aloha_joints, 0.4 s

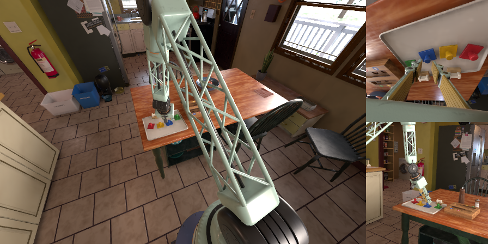R joints -5 51 119 40 -23 -12, 843 -6 65, 47 -20 -86, 40 92 0, 36. Torso joints 157. Camera 55 180 838, 65 -26 -71, -37 -93 0
[-0.095, 0.885, 2.083, 0.697, -0.393, -0.214, 0.20, 0.157]

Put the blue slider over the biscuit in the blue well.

[-0.095, 0.910, 2.080, 0.661, -0.413, -0.176, 0.20, 0.157]
